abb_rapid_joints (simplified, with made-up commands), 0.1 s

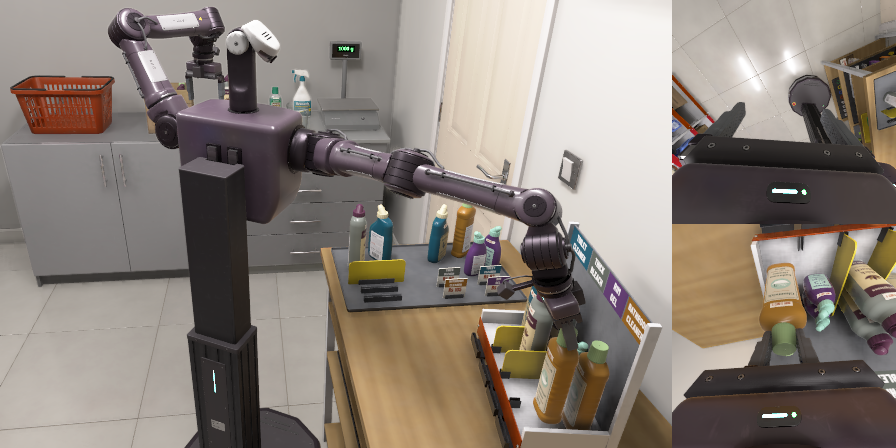R joints 72 126 -103 21 -64 41 69, -190 -853 291, 14 -38 -91, 94 34 0, 33. L joints -6 145 18 99 -84 55 115, 414 356 477, 0 0 -100, 0 -100 0, 110. Torso joints 922. Base. Camera -1162 -723 959, 83 31 -45, 37 -93 3
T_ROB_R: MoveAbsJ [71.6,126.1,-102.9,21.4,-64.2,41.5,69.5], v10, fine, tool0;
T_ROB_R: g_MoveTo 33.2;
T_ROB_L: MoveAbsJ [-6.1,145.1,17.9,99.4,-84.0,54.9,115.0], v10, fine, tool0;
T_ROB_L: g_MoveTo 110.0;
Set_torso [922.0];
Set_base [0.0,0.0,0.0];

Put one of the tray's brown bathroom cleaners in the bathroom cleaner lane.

T_ROB_R: MoveAbsJ [71.9,125.2,-104.3,20.5,-63.3,42.4,70.2], v60, fine, tool0;
T_ROB_R: g_MoveTo 27.8;
T_ROB_L: MoveAbsJ [-6.1,145.1,17.9,99.4,-83.9,54.9,114.9], v10, fine, tool0;
Set_base [-0.1,0.0,0.0];
